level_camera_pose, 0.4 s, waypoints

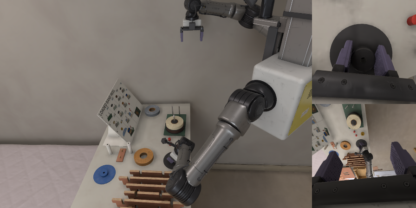R 150 413 1151, -5 100 -4, 99 5 -10, 94. L -17 962 791, -42 85 32, 61 0 79, 43. Base. Camera 987, -7 59 81, 99 12 0
R537603538495600496599505490094 L496740448458585532561500579043 B500500500

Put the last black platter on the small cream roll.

L498714475464585538572500569029
